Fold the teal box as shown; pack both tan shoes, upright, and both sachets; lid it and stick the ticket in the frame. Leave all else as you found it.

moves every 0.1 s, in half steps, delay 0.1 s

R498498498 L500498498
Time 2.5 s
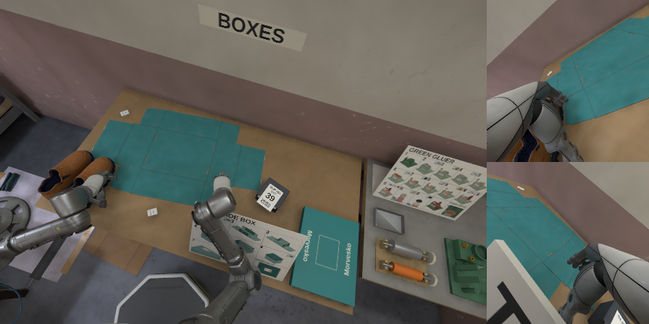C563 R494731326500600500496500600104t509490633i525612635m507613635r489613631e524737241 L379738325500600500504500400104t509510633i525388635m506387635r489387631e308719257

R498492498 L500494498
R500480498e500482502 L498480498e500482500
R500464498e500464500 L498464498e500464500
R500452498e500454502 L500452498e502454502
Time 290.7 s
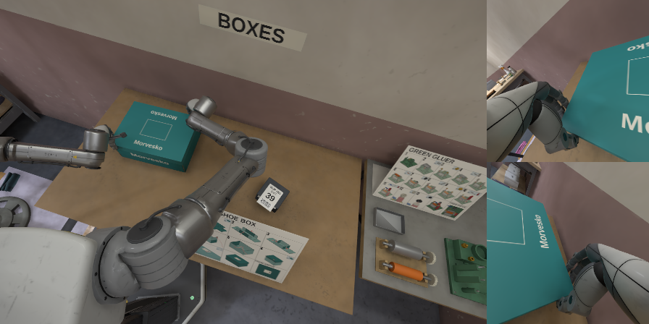C563 R459733423500600507444495583041t513517634i525585636m507564636r489571631e517656332 L370734383499600506556506418041t514479634i524414635m506430635r489426632e305659326

Rt501515498 Lt500489499
Rt501515498 L507516505t500490499
Rt501515498 Lt500489499
Rt501513499 Lt500491499m500504499
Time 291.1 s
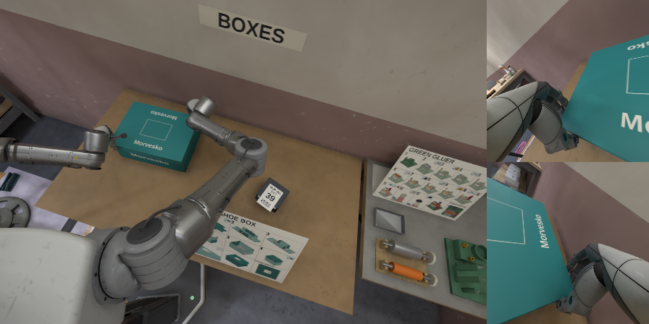C563 R459733423501600507444495583041t513517634i524584635m507564636r489571631e517656332 L370735383499600506557506418041t514479634i524414635m506430635r489426632e305659326

Rt500505500i500499500m500498499 Lt500496500i500502500m500502500
Rt500499500i500501500m500501500 Lt500500499i500499500m500499500
Rr500501500 Lt500501500r500499500
Ri500502500m500502500r500502500 Li500499500r500498500
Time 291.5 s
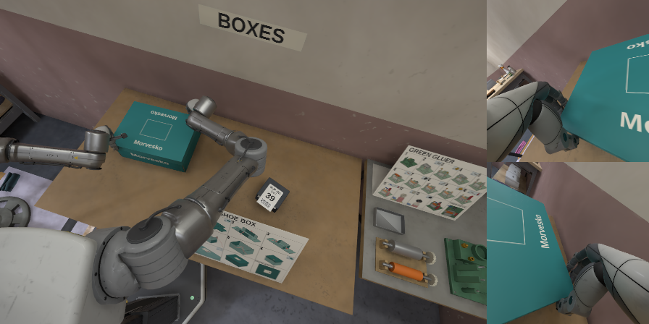C563 R458733423500600506444495583045t513514634i524585635m506565636r489571631e517656332 L370735383499600506556505418044t513481633i523412635m506428635r489426631e305660326

Rt500502500m500501500 Lt500499500m501500500
Rt500501500i500503500m500502500r500503500 Lt500501500i501498500m500499500r500497500
Rt500498500i501507500m500507500r500507500 Lt499504500i501494500m500493500r500493500
Rt499496500i501511500m500514499r500513500 Lt499509500i502490500m501485499r500487500
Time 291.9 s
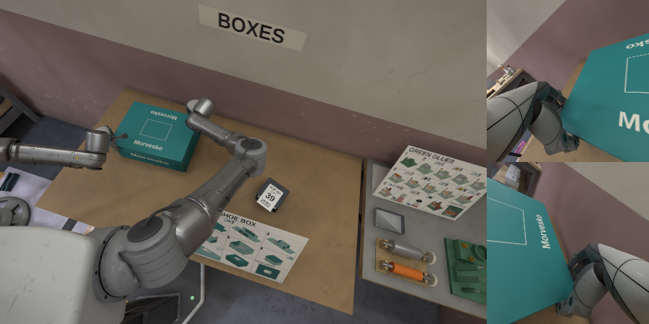C563 R458734423500600506444495583050t512512634i524588635m506568636r489574631e517657332 L370736383499600506556505418049t513483634i523410635m506426635r489424632e305660326

Rt499492500i501514500m500522498r500518500 L502504502t498513500i502487500m501481499r500485500
Rt498489500i500511500m500522499r500516500 Lt498511500i503485499m501477499r500484500
Rt498488499i500509500m500520500r500514500 Lt498510500i501489499m500484500r500486500
Rt498490500i500506501m500515501r500512500 Lt499509500i500492500m500489501r500487500
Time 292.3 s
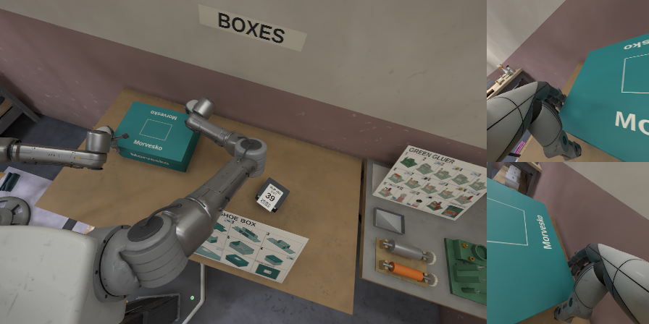C563 R457734423499600506444495583080t511502634i525603635m506592635r489593632e517657332 L371736383500600506556505417081t511496634i526393635m507403635r489405632e306660326

Ri500505501m500510501r500510500 Lt499506500i499498501
Rt500498500i500504500
Rt500502500i500501500m500502500 Li500503501
Ri500499500 Li500503500
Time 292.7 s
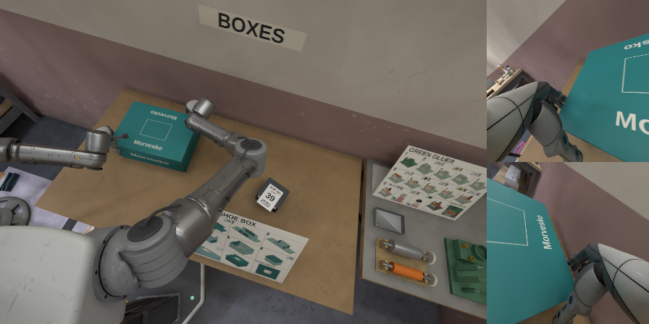C563 R457734423499600506444495583097t509494634i525610636m506604636r489605632e517657332 L371736383500600506556505417094t510503634i525390636m507396636r489395632e306660326

Rt500503500i500499499
Ri500500499 Li500498499
Ri500504498 Li500495498
Ri500501498 Li501493497
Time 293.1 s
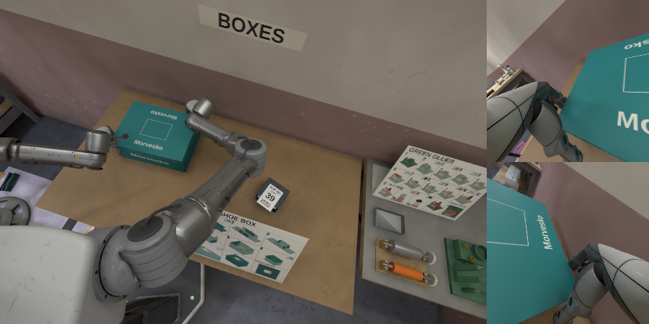C563 R457734423499600506444495583091t510497634i524604637m506605636r489605632e517657332 L371736383500600506556505417091t510503634i525395637m507396636r489395632e306660326

Li501493496
Li501495498
Ri500500499 Li500501499
Li500505501
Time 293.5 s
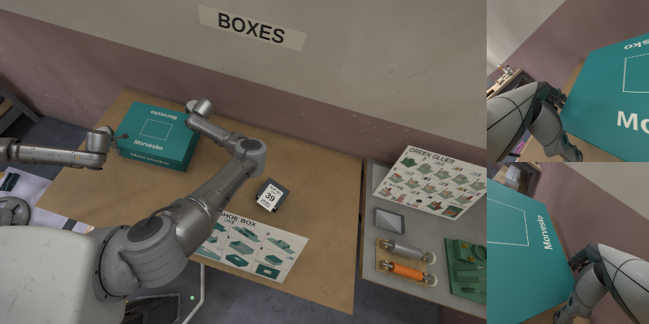C563 R457734423499600506444495583091t510498634i524605635m506605636r489605632e517657332 L371736383500600506556505417094t510503634i525390635m507396636r489395632e306660326

hold
hold
R498502502 L498502502
R498500502 L498500502
hold
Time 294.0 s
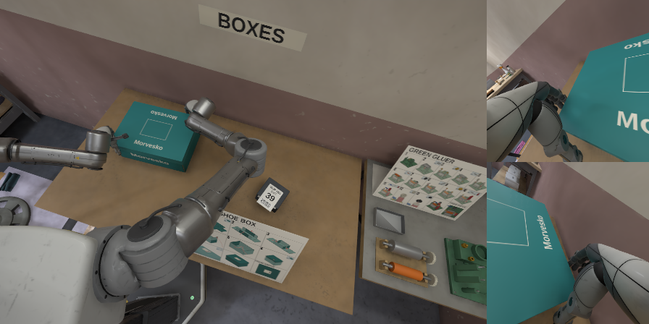C563 R457734423499600506444495583091t510498634i524604635m506605636r489605632e517657332 L371736383500600506556505417091t510503634i525395636m507396636r489395632e306660326

hold
hold
hold
hold
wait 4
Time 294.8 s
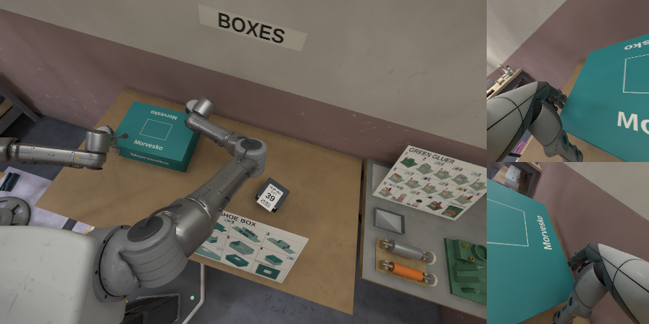C563 R457733423499600506444495583091t510498634i524604635m506605636r489605632e517657332 L371735383500600506556505417091t510503634i525395636m507396636r489395632e306660326

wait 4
R495504503 L495506503
R493506505 L495508505
hold
hold
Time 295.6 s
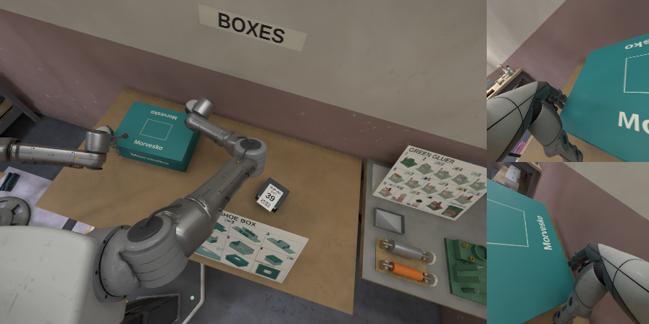C563 R457734423499600506444495583091t510498634i524604635m506605636r489605632e516657332 L371736383500600506556505417091t510503634i525395636m507396636r489395632e305660326

hold
R498490502 L498490502
R498472502 L498472502
R498452502 L498452502
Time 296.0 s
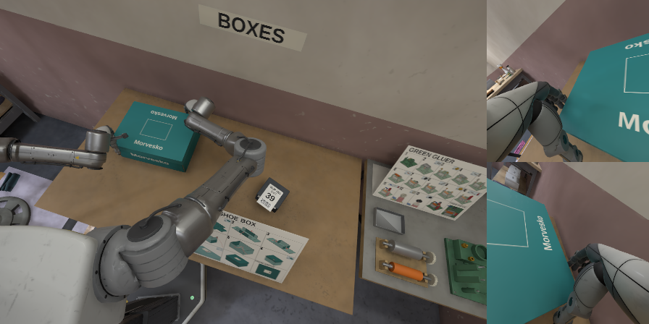C563 R457733423499600506444495583091t510498634i524604635m506605636r489605632e516657332 L371735383500600506556505417091t510503634i525395636m507396636r489395632e305660326

R498438502 L496438501e499462516
R498426502 L496428501e498452520
R498428502 L498430502
R498458502 L497458504
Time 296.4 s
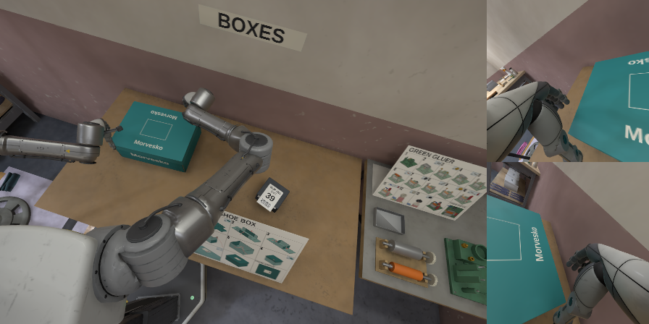C563 R457719423500600507444494583091t510498634i524605635m506605636r489605632e520649332 L371721383500600506556505417091t510503634i525395636m507396636r489395632e302652328

R497486504 L497488504
hold
L499504504
hold
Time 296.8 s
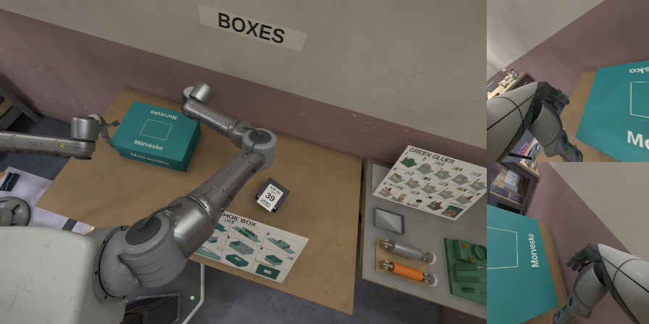C563 R457713423499600506444494583091t510498634i524605635m506605636r489605632e521646333 L370715383500600506556505417091t510503634i525395636m507396636r489395632e301649328

hold
Rm500499500
Rt500498500i498503500m499485498r500492500
Rt499495500i495505500m499457481r499466492
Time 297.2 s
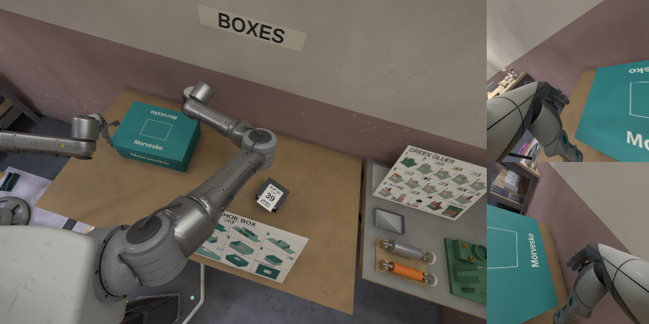C563 R457713423499600506444495583091t510498634i524605635m506604636r489605632e522646333 L371715383500600506556505417091t510503634i525395636m507396636r489395632e301649328

R498504502t499493499i493506499m500449461r499444469
Ri494504499m501461449r500449445
Rr500472452
Rr501494471
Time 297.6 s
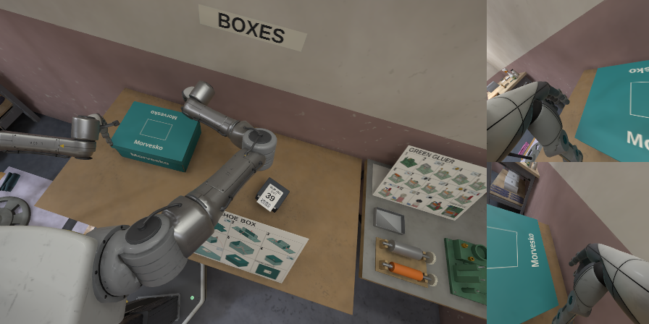C563 R457713423499600506444495583074t509491633i518611634m506551598r488549602e522646333 L371715383500600506556505417091t510503634i525395636m507396636r489395632e301649329

Rt500499500m500499495r502499493
Rr501501496
hold
hold
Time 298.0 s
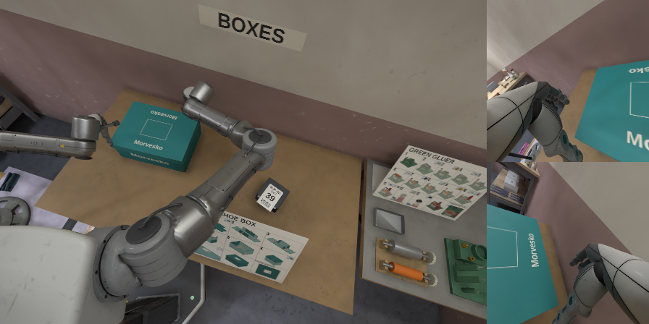C563 R457713423499600506444495583074t509490633i516612634m506547580r489543574e522646333 L371715383500600506556505417091t510503634i525395636m507396636r489395632e301649328

Rr500500499
hold
hold
hold
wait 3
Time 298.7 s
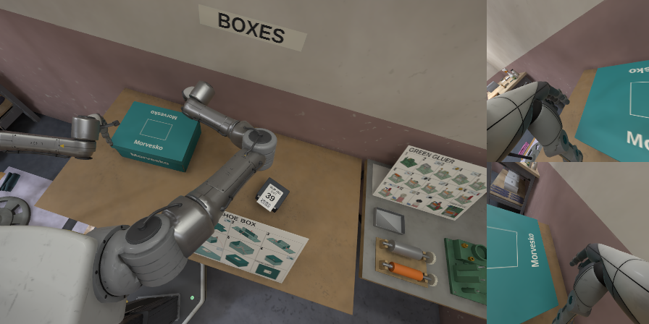C563 R457713423499600506444495583074t509490633i516612634m506547580r489544571e522646333 L371715383500600506556505417091t510503634i525395636m507396636r489395632e301649328

hold
hold
hold
hold
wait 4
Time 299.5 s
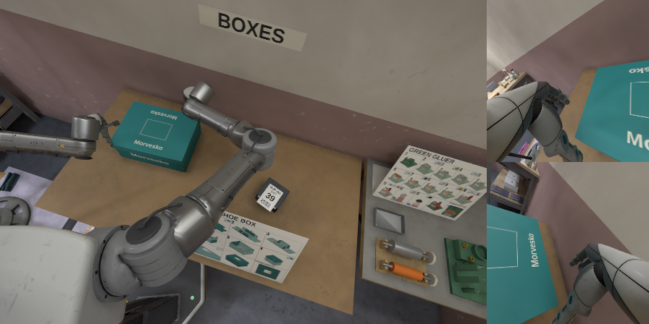C563 R457713423499600506444495583074t509490633i516612634m506547580r489544571e522646333 L371715383500600506556505417091t510503634i525395636m507396636r489395632e301649328

hold
hold
hold
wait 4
R522502478499486494500t501504501i500495501
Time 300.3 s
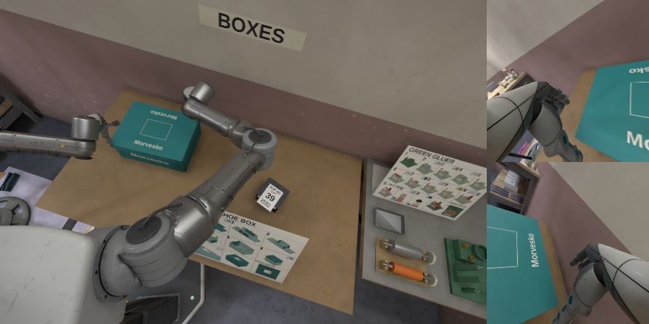C563 R457713423499600506444495583074t509490633i516612634m506547580r489544571e522646333 L371715383500600506556505417091t510503634i525395636m507396636r489395632e301649328

R549500452498472487500t501507501i500491501
R559498442499468486500t502510501i500488501e562442461
R559498442499466486500t502511500i500489500
R557498443497466485500t502510500i500489500
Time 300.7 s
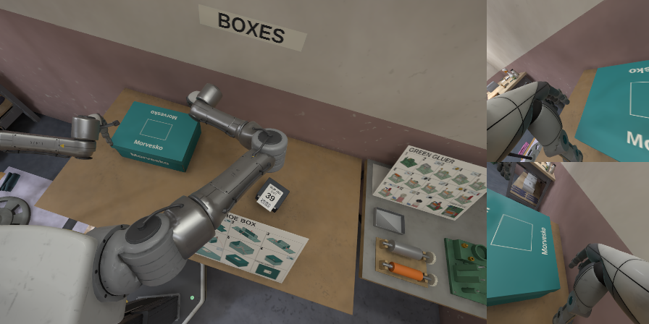C563 R466713415506600507431499572062t510496634i517603635m506547580r489544571e530639328 L371715383500600506556505417091t510503634i525395636m507396636r489395632e301649328

R555500443497466485500t502510500i500489500
R555500443497466485500t502510500i500489500
R558500441497466485500t502511500i500489500
R559500442497466485500t502510500i500489500
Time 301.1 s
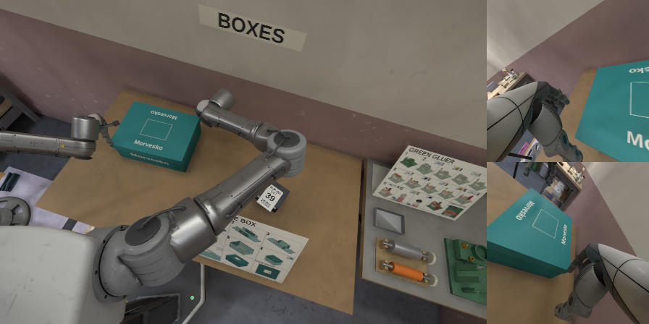C563 R479712402515598509415508553043t512509634i517589635m506547580r489544571e538629321 L370715383500600506556505417091t510503634i525395636m507396636r489395632e301649328

R559500442497466485500t502510500i500495500
R558500441497466485500t501508500i499495500
R556500441495466485500t499497500i500499500
R556500441495466485500t499501500i500492499m500500499r500500499
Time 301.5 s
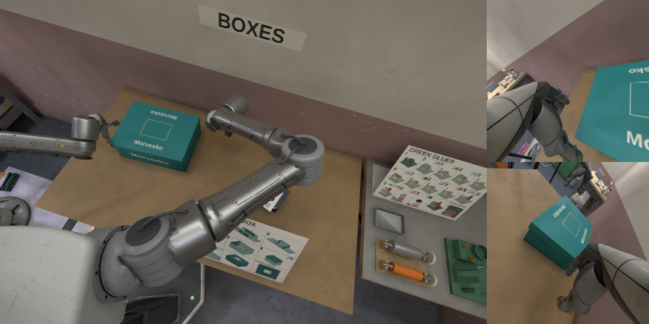C563 R493711390523596514406518529026t514521634i516580635m506547580r489544571e546621312 L371715383500600506556505417091t510503634i525395636m507396636r489395632e301649328

R558500441497468485500t500499500i500498500m500500501r500499500
R558500441497468485500t501505500m500500501r500500501
R558500439497466485500t500501500i500501500m500500501r500500501
R560500440497466485500t500506499i500494499m500500499r500501499
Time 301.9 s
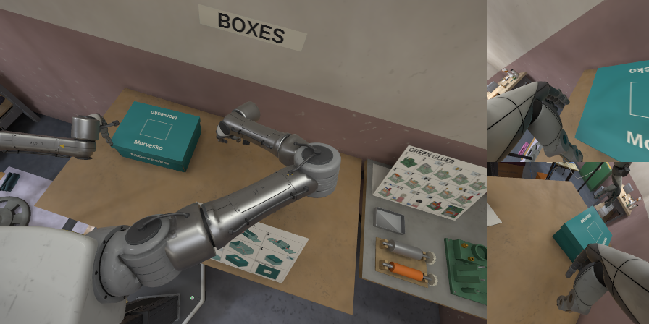C563 R507711377529594520404529505025t514521634i516577635m507547580r489543571e551615303 L371715383500600506556505417091t510503634i525395636m507396636r489395632e301649328

R559500442497466485500t500501500i500499500m500501500r500500499
R558500441497466485500t500502500
R558500441497468483500i500503501m500500501
R560500440497468483500
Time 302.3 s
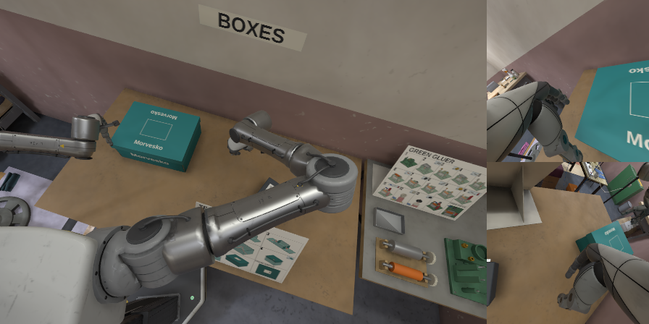C563 R520710364533590527410539481021t514524634i517575635m507547580r489543571e555610293 L371715383500600506556505417091t510503634i525395636m507396636r489395632e301649328

R559500442497466485500
R558500441497466485500
R557500443497468485500
R559498444499468486500
